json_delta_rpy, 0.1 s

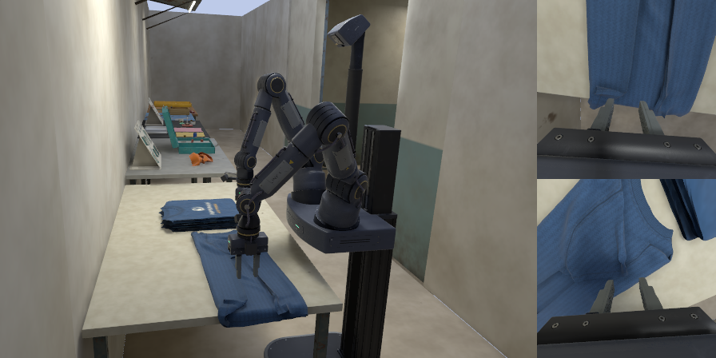R 344 -128 124, 0 0 -100, -43 -90 0, 40. L 419 336 107, 0 0 -100, -100 -5 0, 40. Base. Camera 651 1474 706, -24 -94 -26, -97 23 4

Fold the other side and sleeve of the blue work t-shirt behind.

{"left": {"position": {"x": 0.9, "y": 0.6, "z": -1.0}, "rotation": {"roll": 0.0, "pitch": 0.0, "yaw": 1.5}}}
